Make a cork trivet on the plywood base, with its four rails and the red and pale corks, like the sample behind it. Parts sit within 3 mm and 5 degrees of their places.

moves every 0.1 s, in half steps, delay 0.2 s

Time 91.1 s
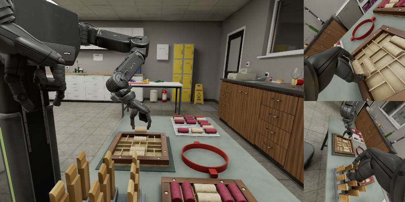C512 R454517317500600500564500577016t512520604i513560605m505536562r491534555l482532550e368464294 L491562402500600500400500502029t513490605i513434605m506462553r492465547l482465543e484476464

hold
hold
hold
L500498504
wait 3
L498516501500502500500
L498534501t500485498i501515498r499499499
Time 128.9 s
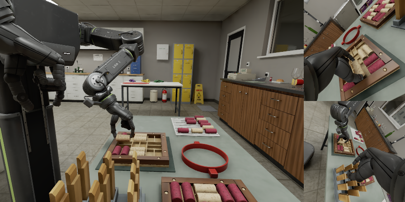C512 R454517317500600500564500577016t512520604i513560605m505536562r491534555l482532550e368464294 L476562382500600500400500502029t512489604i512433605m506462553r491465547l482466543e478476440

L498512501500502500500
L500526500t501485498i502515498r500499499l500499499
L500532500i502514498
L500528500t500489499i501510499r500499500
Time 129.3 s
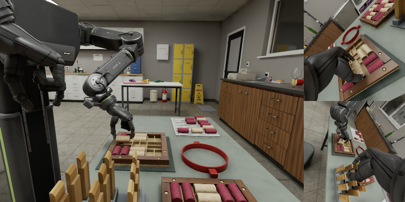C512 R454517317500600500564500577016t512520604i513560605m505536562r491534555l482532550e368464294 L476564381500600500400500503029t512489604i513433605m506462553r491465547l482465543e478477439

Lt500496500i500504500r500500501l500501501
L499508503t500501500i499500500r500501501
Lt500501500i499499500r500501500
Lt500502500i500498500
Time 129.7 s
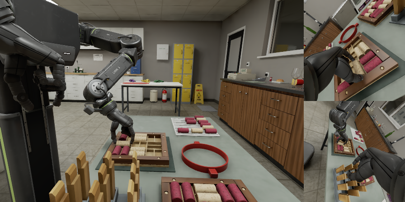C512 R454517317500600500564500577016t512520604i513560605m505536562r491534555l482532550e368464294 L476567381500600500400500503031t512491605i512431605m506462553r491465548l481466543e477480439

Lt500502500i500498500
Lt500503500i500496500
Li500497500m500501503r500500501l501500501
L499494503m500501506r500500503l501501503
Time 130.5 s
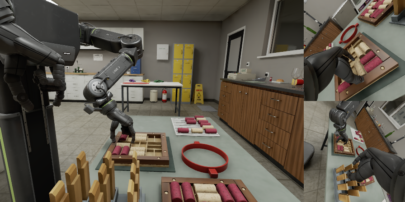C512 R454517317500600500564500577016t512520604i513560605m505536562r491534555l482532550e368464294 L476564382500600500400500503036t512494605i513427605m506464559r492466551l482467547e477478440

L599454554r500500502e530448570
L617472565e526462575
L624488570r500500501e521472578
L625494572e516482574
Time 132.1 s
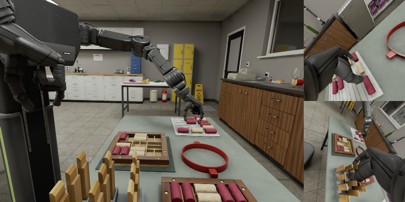C512 R455517317500600500564500577016t512520604i513560605m505536562r491534555l482532550e368464294 L552559422499600500400499503036t513494605i513428605m506463562r492466556l482467550e484475470

L506518506
hold
hold
hold
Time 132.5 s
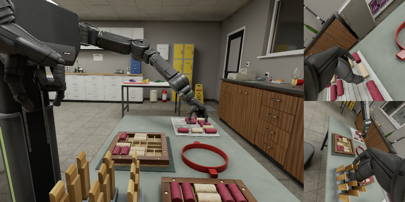C512 R454517317500600500564500577016t512520604i513560605m505536562r491534555l482532550e368464294 L554562423500600500400500503036t513494605i513428605m506463562r492466556l482467550e483479468

hold
L498514501
L498528501
L497540502
L497540502t500498500i500503500
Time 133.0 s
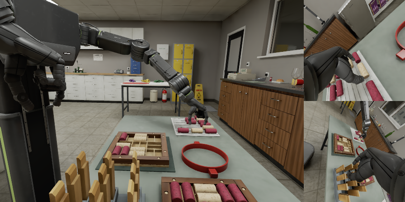C512 R454517317500600500564500577016t512520604i513560605m505536562r491534555l482532550e368464294 L554564423500600500400500503036t513494605i513428605m506463562r492466556l482467550e483481467

L497530502499498498500t500496500i500505500
Lt500496500i500505500
L498506504t500496500i500505500
L497498502500500500500t500499500i500501500
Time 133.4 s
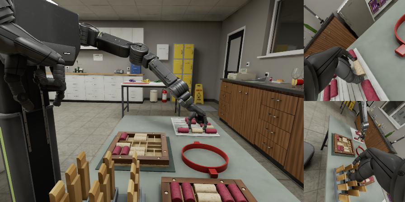C512 R454517317500600500564500577016t512520604i513560605m505536562r491534555l482532550e368464294 L554570422500600500400500502031t513492605i513431605m506463562r492466556l482467550e481485464

L497478502t500494500i500506500r500500499
L493454499t500488499i501512499m500500497r500500497l501500498e513460518
L471430489t501484498i502515498
L442418478
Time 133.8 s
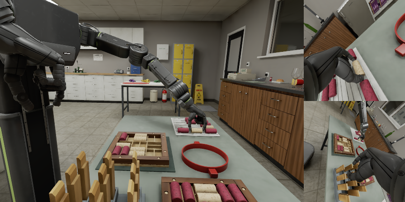C512 R454517317500600500564500577016t512520604i513560605m505536562r491534555l482532550e368464294 L554569422500600500400500502030t513491605i513433606m506463562r492466555l482467549e482483466

L409432464t501483498i501516497m500500497r500500498l501500498
L385454455t501484498r500500498
L371478447m500500497r500500498l500500498e503472510
L367490444e502486492
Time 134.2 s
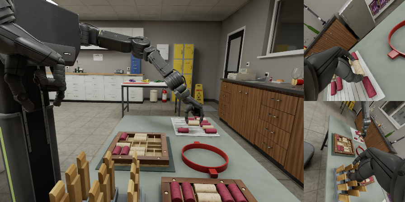C512 R454517317500600500564500577016t512520604i513560605m505536562r491534555l482532550e368464294 L542557417501600500400501502029t513490605i513434605m506463557r492466552l483467546e485473473

L366496442m500500498r500500498l500500498e502494478
L364498442e500502472
L364498442m500500498r500499498l500499498e500508463
L365500443e498512453
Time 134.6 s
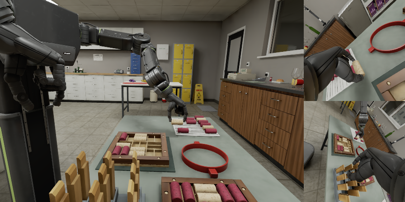C512 R454517317500600500564500577016t512520604i513560605m505536562r491534555l482532550e368464294 L524556409501600500400501502029t513490605i512434605m506463555r492467550l482467545e485471471

L365500443
L364500442m500499499r500499499l500499500e494510428
L364502442e491488406
L368506446e485488396
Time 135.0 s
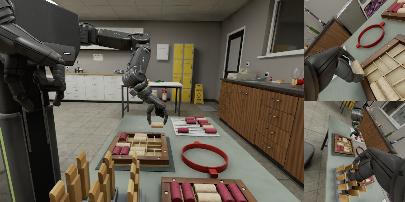C512 R454517317500600500564500577016t512520604i513560605m505536562r491534555l482532550e368464294 L502556400501600500400501502029t513490605i512434605m506463553r492466548l482466543e484473463

L387516454e481502410
L411526465r499499499l500499499e479522431
L445528480e483524454
L473524492
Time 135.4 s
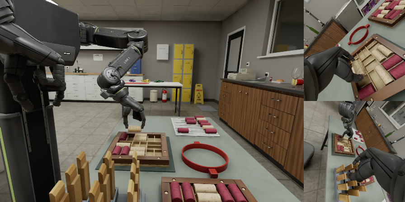C512 R454517317500600500564499577016t512520604i513560605m505536562r491534555l482532550e368464294 L481558391501600500400501502029t513490605i512434605m506462553r492465548l482465543e482473448

L490516499
hold
hold
hold
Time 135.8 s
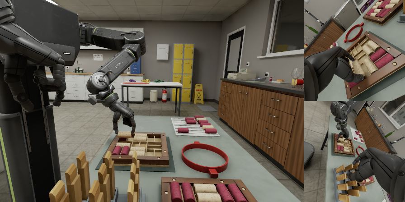C512 R454517317500600500564500577016t512520604i513560605m505536562r491534555l482532550e368464294 L476561389500600500400500502029t513490605i512434605m506462553r491464547l481464542e480475445

hold
L500512500
L501526497500498500500t500485498i502514498
L499530498t500486498
L500526500t500489499i501510499
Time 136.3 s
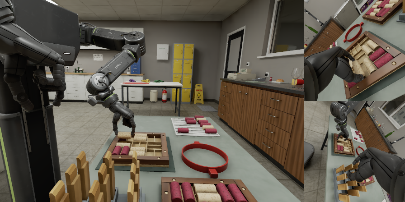C512 R454517317500600500564500577016t512520604i513560605m505536562r491534555l482532550e368464294 L476563388500600500400500502029t513490605i512434605m506462553r491464547l481464542e480477444

L499516503t501496500i500504500
Lt501500500i499500500
L499502503t500501500i499499500
Lt500502500i500498500
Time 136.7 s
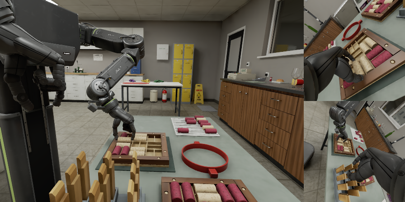C512 R454517317500600500564500577016t512520604i513560605m505536562r491534555l482532550e368464294 L476567388500600500400500501030t513491605i513433606m506462553r491464547l481464542e479479444

Lt500502500i500498500
Lt500504500i500497500
Lt500502500i500496500m500501503r500501502l500501502
L499496503m500501506r500501503l500501503
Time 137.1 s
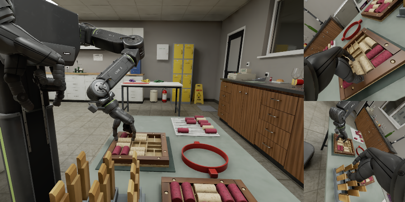C512 R454517317500600500564500577016t512520604i513560605m505536562r491534555l482532550e368464294 L477567388500600500400500501034t513493605i512430606m506462553r491464547l481464542e479479444

L499478503m500501506r501503504l501502505
L504458507m500500505r500501505l500501502
L524442526t500499500m499500504l501502503e519450530
L548438549r500499503e526442559
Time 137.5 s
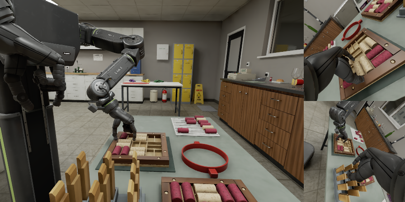C512 R454517317500600500564500577016t512520604i513560605m505536562r491534555l482532550e368464294 L477564388500600500400500501037t513495605i512427606m506464559r492467552l482467547e479478445

L573452572r500500502l501501502e527444581
L588470586m500500501r500500502e524454595
L594486594l500500501e516464594
L598494596e510472595
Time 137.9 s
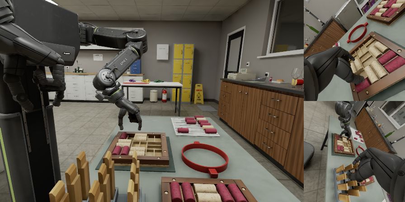C512 R454517317500600500564499577016t512520604i513560605m505536562r491534555l482532550e368464294 L487556397500600500400500501036t513494605i512427606m505464562r492466555l482468549e484469456

L598498596l500499501
L598498596e497500605
L598498596e489518619
L596500597e481534617
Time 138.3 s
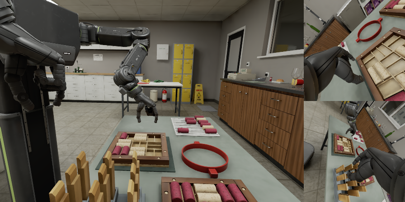C512 R454517317500600500564499577016t512520604i513560605m505536562r491534555l482532550e368464294 L503556413500600500400500501036t513494605i512427606m505464562r492466556l482467550e485465472

L597502599
L594506596
L579516579499502498500
L560526561
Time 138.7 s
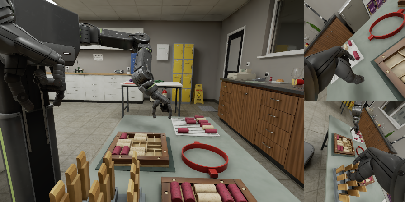C512 R454517317500600500564499577016t512520604i513560605m505536562r491534555l482532550e368464294 L517556426499600500400499501036t513494605i512427606m505464562r492466556l482467550e482469489

L535528538
L518522520
L505512509
L499506503
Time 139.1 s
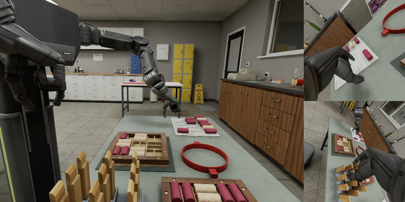C512 R454517317500600500564500577016t512520604i513560605m505536562r491534555l482532550e368464294 L527560435500600500400500502036t513494605i512427606m505464562r492466556l482467550e481471493

hold
hold
hold
B503497500
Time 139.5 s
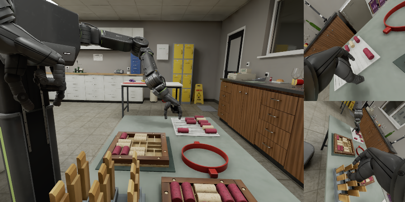C512 R454517317500600500564500577016t512520604i513560605m505536562r491534555l482532550e368464294 L527561436500600500400500502036t513494605i512427606m505464562r492466556l482467550e481472493

B512490500
B522483500
B526481500
B519486500
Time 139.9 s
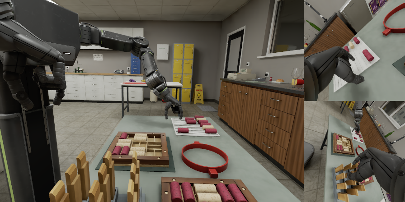C512 R457516313501600500564500577016t512520604i513560605m505536562r491534555l482532550e372464288 L530561432500600499400500502036t513494605i512427606m505464562r492466556l482467550e484472488

B510494500
B509498500
B513498499
B513498499
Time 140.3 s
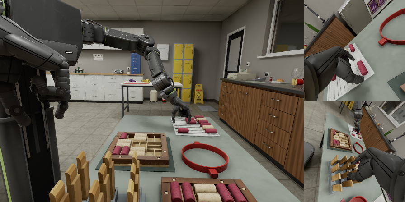C512 R462517305500600501564499577016t512520604i513560605m505536562r491534555l482532550e375464283 L535561424500600500400500502036t513494605i512427606m505464562r492466556l482467550e489472482

hold
hold
hold
hold
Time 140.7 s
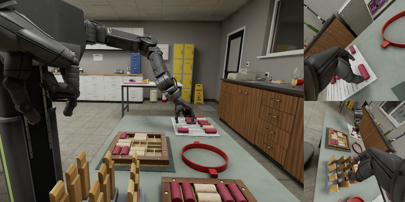C512 R466518303500600501564500576016t512520604i513560605m505536562r491534555l482532550e379464281 L539562422500600500400500503036t513494605i512427606m505464562r492466556l482467550e492472480

hold
hold
hold
hold
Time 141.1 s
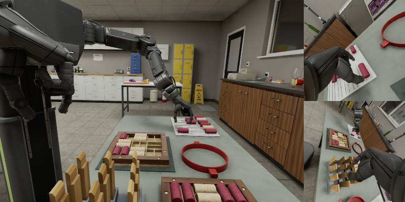C512 R465517304500600500564500577016t512520604i513560605m505536562r491534555l482532550e379464281 L538561423500600500400500503036t513494605i512427606m505464562r492466556l482467550e492472480

hold
hold
hold
hold
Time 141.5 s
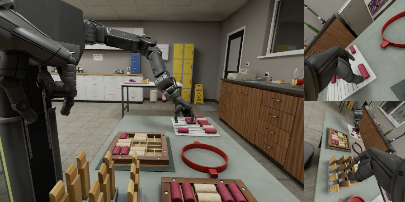C512 R465517304500600500564500576016t512520604i513560605m505536562r491534555l482532550e378464281 L538561423500600500400500503036t513494605i512427606m505464562r492466556l482467550e492472480

L501518502
L500536504500498500500
L498548505
L498548504t500498500i501501500
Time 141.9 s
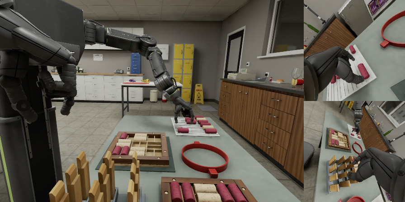C512 R465517304500600500564500576016t512520604i513560605m505536562r491534555l482532550e379464281 L538565423500600500400500502036t513494605i512427606m505464562r492466556l482467550e492473479

L498534501t500496500i501503500
L499520503t500496500i500503500
L498508501t500496500i500504500
L498498501t500496500i500504500
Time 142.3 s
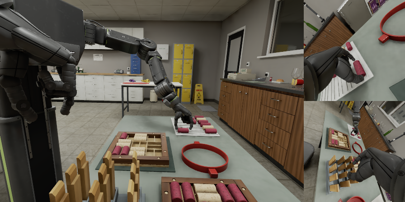C512 R465517304500600500564500576016t512520604i513560605m505536562r491534555l482532550e378464281 L538570423500600500400500502031t513491605i513430606m505464562r492466556l482467550e492478477

L498476501t500501500i500499500
L495454498500502500500t500495500i500505500m500500499r500500499l500500499e503468510
L480432493500508500500t501489499i501511499m500500497r500500497l500500498e502454520
L460426486500518500500t501485498i501515498l501500498
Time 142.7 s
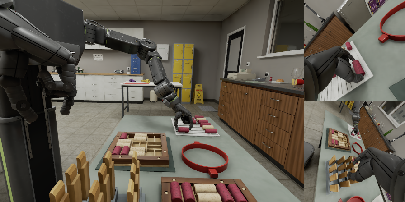C512 R465517304500600500564500576016t512520604i513560605m505536562r491534555l482532550e379464281 L538568423500600500400500502030t513490605i513430606m505464562r492466555l482467550e492476478

L443438480500538500500m500500497l501500498e490468543
L433456476500554500500t500484497i501516497m500500497r500500498l501499498e484486546
L423476470500568500500r500500498e485494538
L417486467500572500500m500500497r500500498l500500498e489488529
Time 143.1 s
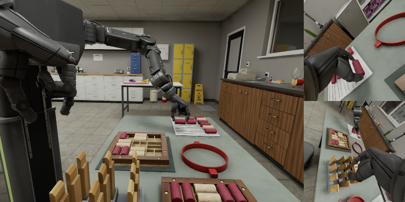C512 R465517304500600500564500576016t512520604i513560605m505536562r491534555l482532550e379464281 L529557419500600500403500523028t513489604i512432605m505464558r492466552l482466547e490470485

L410494463500574500500i502515498r500500498l500500498e491494521
L406498464500574500500e490504519
L402500461498574501500m500500498r500500498l500500498
L403500463498574501500
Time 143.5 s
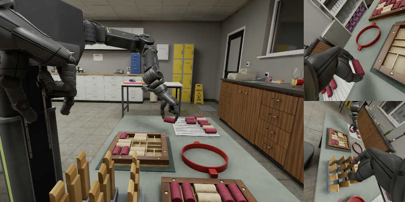C512 R465517304500600500564500576016t512520604i513560605m505536562r491534555l482532550e379464281 L517556414501600501417500556028t512489604i513432605m505464555r492466550l482466545e489469489

L403500463498574501500e502496496
L405500462500574500500t502484498m500499499r500499499l500499499e507496484
L405500462501574502500e512490477
L408502463501574502500e516488468
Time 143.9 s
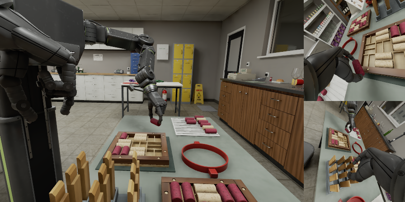C512 R465517304500600500564500576016t512520604i513560605m505536562r491534555l482532550e379464281 L499556407501600500452500588028t513489604i513432605m505463553r492466548l482466543e488469490

L414504466499574503500
L425508469498572501500r500499499l500499500
L435518475498556501500
L447526479500536500500
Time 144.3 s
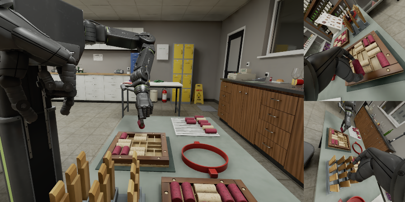C512 R465517304500600500564500576016t512520604i513560605m505536562r491534555l482532550e379464281 L487556402500600500487500599028t513489604i513432605m505463553r492465548l482465543e491467483

L463528487
L478524494
hold
hold
